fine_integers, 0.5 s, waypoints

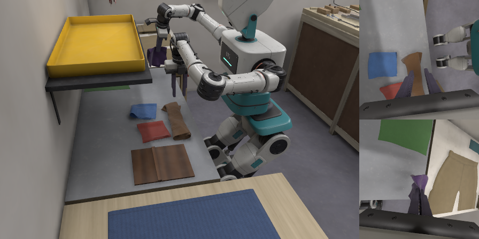R 413 -424 165, 10 -38 -92, -1 -92 38, 3. L 389 33 110, 0 -4 -100, -100 2 0, 36. Base. Camera 657 1172 756, -19 -80 -56, -97 22 1
41265,-42425,16514,27482,83,1362,346,38920,3294,11034,21753,-22216,403,3580,0,0,0

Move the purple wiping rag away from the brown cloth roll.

40519,-47897,14514,25675,203,1316,479,38930,3225,10987,21752,-22219,400,3580,0,-2,-4
